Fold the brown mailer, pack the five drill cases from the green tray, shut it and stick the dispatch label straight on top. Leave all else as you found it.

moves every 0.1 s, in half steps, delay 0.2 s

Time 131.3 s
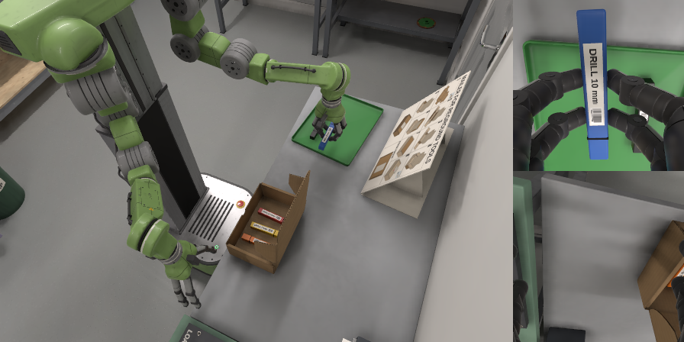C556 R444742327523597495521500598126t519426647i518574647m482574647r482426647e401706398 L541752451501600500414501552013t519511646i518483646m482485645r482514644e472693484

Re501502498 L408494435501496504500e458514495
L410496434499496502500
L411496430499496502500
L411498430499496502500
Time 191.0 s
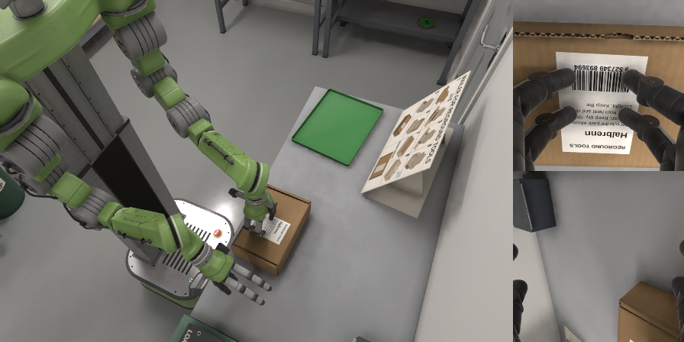C556 R476741317560574469435567535126t519426646i518574646m482574647r482426647e372718368 L485758373502600499547500588037t519526647i518473647m482473647r482526647e434701432

L515430550494500500500t500513500i500487499m500488500r500513499
L525430567492500500500t500517500i500483500m500484500r500517500
L533438575492502500500t500518500i500482500m500482500r500519500
L540448581493502502500t500518500i500481500m500481500r500519500e503488534
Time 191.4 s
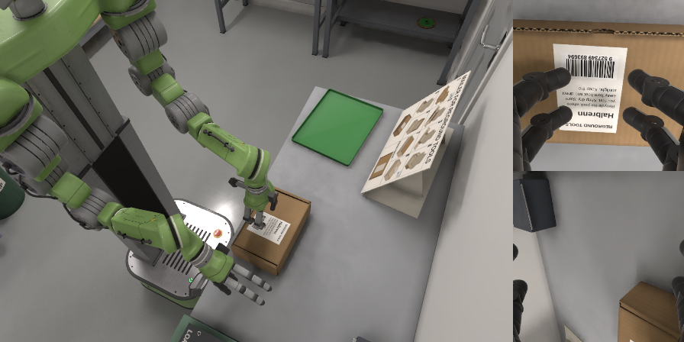C556 R476741317560574469435567535126t519426646i518574646m482574647r482426647e372718368 L487747377502600496547502588050t519533647i518467647m482467647r482533647e433698436

L543454584493500502500t500518500i500481500m500481500r500519500e509492529
L545462585494500500500t500517500i500481499m500481499r500519499
L545468587494500500500t500519499i500481499m500482499r500519499
L547472587494500500500t500511500m500487499
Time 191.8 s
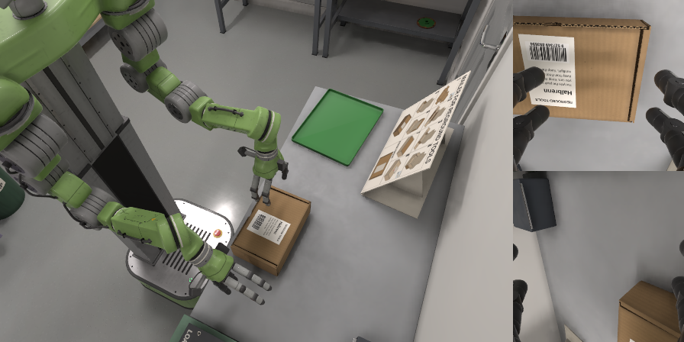C556 R476741317560574469435567535126t519426646i518574646m482574647r482426647e372718368 L494737391502600490548508588089t519553647i518448647m482448647r482552647e434695443

Re500498500 L544476582494500500500t500506500m500493500e521502520
L527486553496500499500t500502500
hold
hold
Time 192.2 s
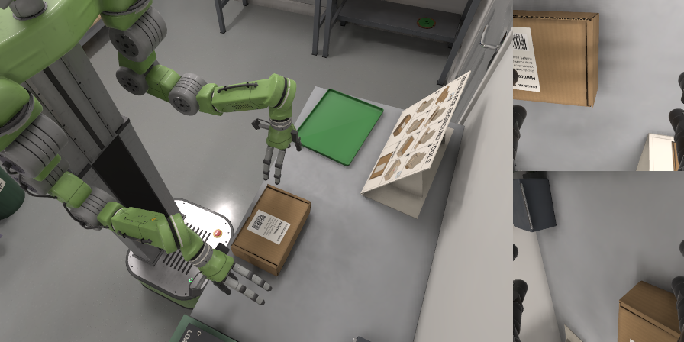C556 R476741317560574469435567535126t519426646i518574646m482574647r482426647e372718368 L504730411501599484548514587126t519573647i518426646m482426646r482574646e437694448

R496500499 Lt500499500
L496498499500500500500
L498498501
hold
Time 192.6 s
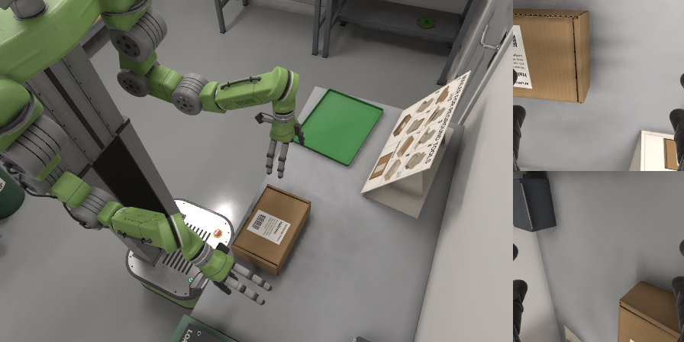C556 R476741317560574469435567535126t519426646i518574646m482574647r482426647e372718368 L506729414502599483548514587126t519575646i518426646m482426647r482574646e437695449

hold
hold
hold
hold
